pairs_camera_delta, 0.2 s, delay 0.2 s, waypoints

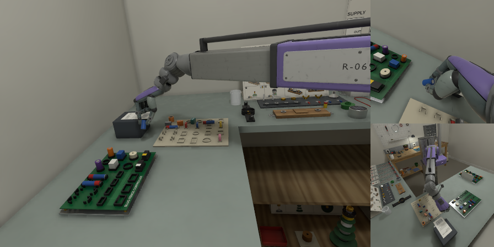R -148 -8 814, -3 98 17, -97 -7 22, 0, tips 15 36 121, 16 63 122, 7 32 72, -8 28 66, -16 30 58. Base. Camera 376, -10 -92 -38

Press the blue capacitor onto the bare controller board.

position x=-67 y=+41 z=-82 rotation rx=+21.6 ry=-1.7 rz=-8.9 grip=+1 thumb thumb_x=+2 thumb_y=+16 thumb_z=-6 index index_x=+2 index_y=-16 index_z=-4 middle middle_x=+0 middle_y=+0 middle_z=-1 ring ring_x=-1 ring_y=+0 ring_z=-3 little little_x=+0 little_y=+1 little_z=+0 | base forward=+0 left=+0 turn_left=+0.0
